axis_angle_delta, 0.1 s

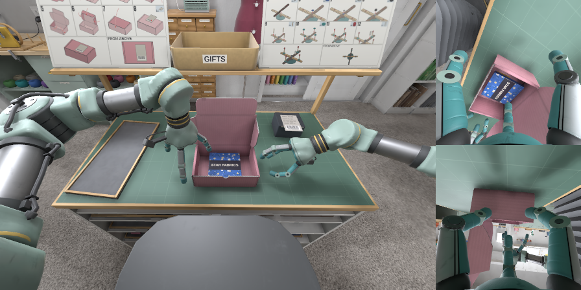R 467 -185 84, 6 79 -61, -90 32 31, 66, tips 0 -41 146, 36 21 147, -35 20 147. L 443 102 134, 0 0 -100, 49 87 0, 142, tips 0 82 147, 71 -41 147, -71 -41 147. Base. Head 0 46. Camera 106 -1 547, 69 0 -72, 0 -100 0

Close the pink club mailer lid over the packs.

right position: 0.0 0.0 0.0; rotation: -1.00 0.04 -0.01 0.1; gripper: 6.6; thumb: 0.0 0.0 0.0; index: 0.0 0.0 -0.1; middle: 0.0 0.0 -0.1
left position: 1.3 1.8 0.8; rotation: -0.94 -0.11 -0.32 4.0; gripper: 13.5; thumb: 0.0 -0.5 0.1; index: -0.6 0.4 0.2; middle: 0.6 0.4 0.2
base: 0.0 0.0 0.0
